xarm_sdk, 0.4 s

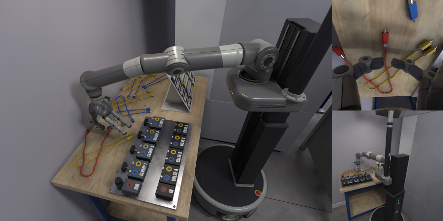R 809 152 52, -5 15 -99, -98 16 8, 14, tips 0 -20 158, 30 125 157, 0 17 160, -30 125 157. Base. Camera 430 793 747, 6 -76 -65, -100 -6 -2
arm.set_servo_cartesian([808.7, 151.8, 51.8, 175.6, 7.9, -100.0])
arm.set_gripper_position(77)
arm.move_thumb(0.0, -19.6, 157.5)
arm.move_index(30.3, 124.9, 156.8)
arm.move_middle(0.0, 17.5, 160.0)
arm.move_ring(-30.3, 124.7, 156.8)
base.move(0.0, 0.0, 0.0)

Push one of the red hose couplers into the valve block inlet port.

arm.set_servo_cartesian([809.1, 147.9, 20.7, 176.0, 8.3, -98.0])
arm.set_gripper_position(32)
arm.move_thumb(0.0, -18.2, 156.6)
arm.move_index(30.3, 124.2, 156.4)
arm.move_middle(0.0, 13.1, 158.8)
arm.move_ring(-30.3, 123.7, 156.9)
